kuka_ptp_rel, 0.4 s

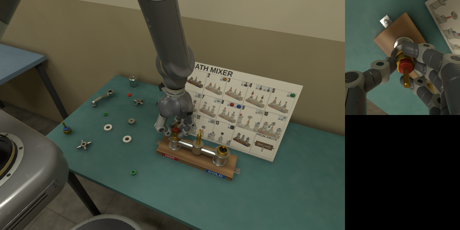R joints 25 39 7 120 -19 24 20, 490 -146 119, 1 -1 -100, 83 -55 1, 24, tips 0 -20 175, 30 7 173, 0 28 179, -30 7 173. Torso joints 907. Camera 72 -367 661, 63 34 -70, 49 -87 1

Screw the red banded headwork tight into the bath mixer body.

PTP_REL {A1 -9.84, A2 0.16, A3 -10.79, A4 -0.40, A5 18.03, A6 0.18, A7 31.84}
GRIP(9.6)
